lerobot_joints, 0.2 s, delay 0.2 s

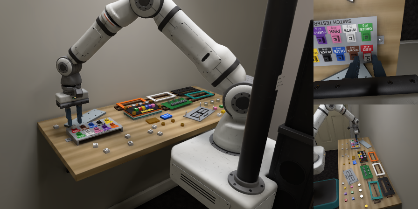R joints -34 44 89 0 47 35, 559 339 57, 0 0 -100, 0 100 0, 28. Torso joints 433. Camera -328 664 498, 71 -59 -37, -63 -78 3
{"j1.pos": -34.3, "j2.pos": 43.9, "j3.pos": 89.0, "j4.pos": -0.2, "j5.pos": 46.9, "j6.pos": 34.7, "grip.pos": 25, "t1.pos": 432.6}

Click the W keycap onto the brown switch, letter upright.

{"j1.pos": -30.5, "j2.pos": 31.8, "j3.pos": 108.7, "j4.pos": 0.1, "j5.pos": 39.2, "j6.pos": 3.0, "grip.pos": 25, "t1.pos": 432.6}
